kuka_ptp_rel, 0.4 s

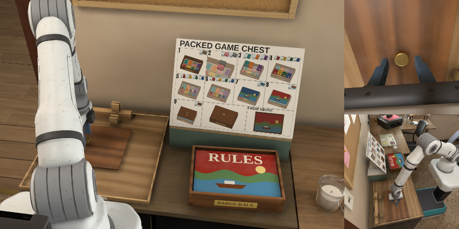R joints -19 56 100 0 24 -71, 570 180 58, 0 0 -100, 100 0 0, 48. Torso joints 597. Base. Camera -395 -282 1007, 76 12 -64, 15 -99 0

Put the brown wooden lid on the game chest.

PTP_REL {A1 0.00, A2 2.17, A3 -0.98, A4 0.00, A5 -1.19, A6 0.01}
